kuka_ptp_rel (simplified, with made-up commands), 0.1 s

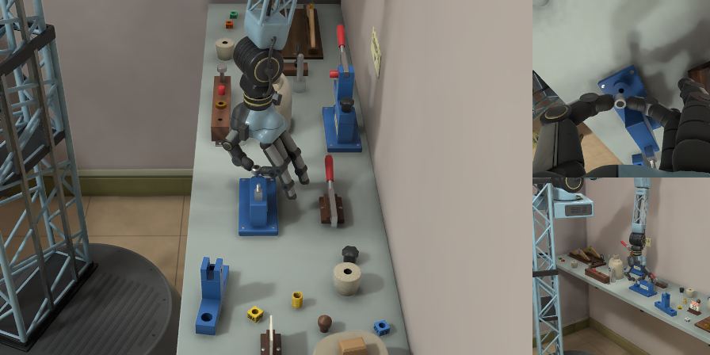R joints -20 77 -6 115 -29 -13 54, 494 103 59, 0 0 -100, 99 -13 0, 18, tips 0 -23 157, 30 101 174, 0 18 160, -30 101 174. Torso joints 861. Base. Camera 1033 -1218 1136, -29 74 -61, 93 37 1

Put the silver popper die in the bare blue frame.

PTP_REL {A1 -0.21, A2 0.05, A3 -0.02, A4 -0.17, A5 0.12, A6 0.30, A7 0.06}
GRIP(2.9)
